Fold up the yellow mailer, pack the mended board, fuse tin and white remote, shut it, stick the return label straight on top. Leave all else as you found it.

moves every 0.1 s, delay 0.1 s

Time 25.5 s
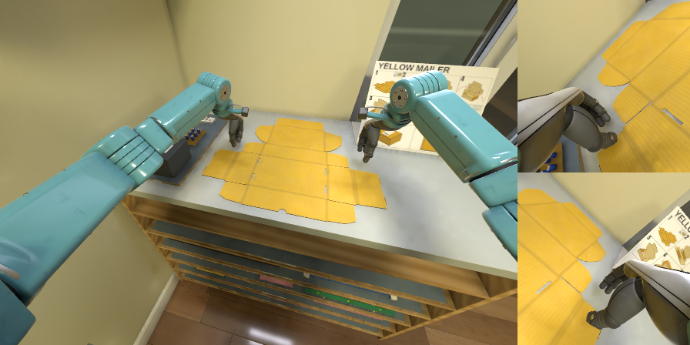C543 R580591367497599487523514596046t515516625i521578625m504577625e591555280 L481600395496599486477486404022t515472624i521435625m504435625e443556315 E514543

R502509507t500503500m500495500 L500511500
R502510507t500506500i500495500m500495500 L500508500
R501515507i500495500m500495500 L500506500
R501520506t500505500i500495500m500495500 L500505500
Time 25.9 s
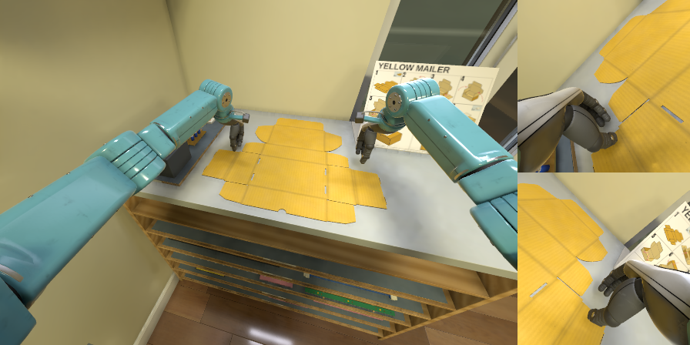C543 R581595370497599487523514596035t515521625i521571625m504571625e587554281 L481604395496599486477486404022t515472624i521435625m504435625e444558314 E514543

R500524504t500505500i500495500m500495500 L500505500
R500524502t500502500i500498500m500499500 L500504500
R499519500t500510498i500493499m500497499 L500504500
R499513500t500502500i500499500m500499500 L500505499
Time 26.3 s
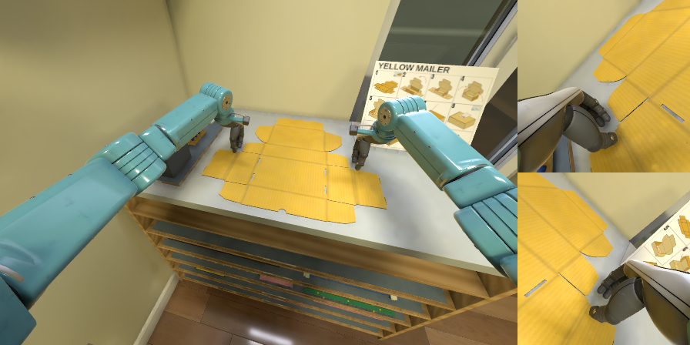C543 R581605371497599487523514596026t516526625i521566625m504567625e584557282 L481606396496599487477486404022t515472624i521435625m504435625e444559314 E514543

R500507500t500506499i500496499m500498500 L500505499
R500504500t500498501i500503501m500500501 Li501498501
hold
Ri501505501 Lm500499500
R500503499
